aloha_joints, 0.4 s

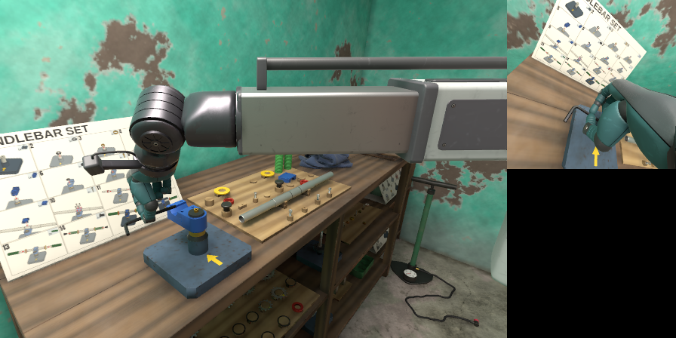R joints -58 89 191 -33 -72 67, 514 583 152, 0 0 -100, 100 -4 0, 0, tips 18 39 105, 20 52 102, 7 32 73, -8 29 67, -17 31 59. Torso joints 687. Base. Camera 16 683 433, 78 -52 -36, -55 -84 2
[-1.016, 1.551, 0.191, -0.584, -1.248, 1.161, 0.00, 0.018, 0.039, 0.105, 0.020, 0.052, 0.102, 0.007, 0.032, 0.073, -0.008, 0.029, 0.067, -0.017, 0.031, 0.059, 0.687, 0.000, 0.000, 0.000]

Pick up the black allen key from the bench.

[-0.939, 1.554, 0.120, -0.594, -1.277, 1.187, 0.00, 0.018, 0.043, 0.102, 0.021, 0.050, 0.101, 0.007, 0.032, 0.073, -0.008, 0.029, 0.065, -0.017, 0.031, 0.060, 0.687, 0.000, 0.000, 0.000]
